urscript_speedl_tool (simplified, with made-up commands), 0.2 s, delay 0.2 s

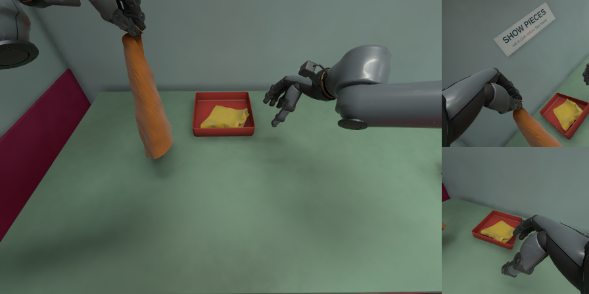R 139 344 433, -47 88 -1, 0 0 100, 70, tips 17 3 124, 27 90 125, 6 90 125, -16 90 121. L -153 129 400, 17 87 47, -29 50 -82, 0, tips 16 -39 125, 24 -53 125, 6 -51 126, -13 -48 121. Base. Head 0 49. Camera 535, 0 75 66, 100 0 0

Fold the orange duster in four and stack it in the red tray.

right: speedl(in_tool([0.000, 0.000, 0.000, 0.00, 0.00, 0.00]), a=5)
right: rq_move(69)
right: set_thumb([0.000, 0.000, 0.000])
right: set_index([0.000, 0.000, 0.000])
right: set_middle([0.000, 0.000, 0.000])
right: set_ring([0.000, 0.000, 0.000])
left: speedl(in_tool([0.000, 0.000, 0.000, 0.00, 0.00, 0.00]), a=5)
left: rq_move(255)
left: set_thumb([0.000, 0.000, 0.000])
left: set_index([0.000, 0.000, 0.000])
left: set_middle([0.000, 0.000, 0.000])
left: set_ring([0.000, 0.000, 0.000])
set_base([0.000, 0.000, 0.00])
set_head([0.00, 0.00])
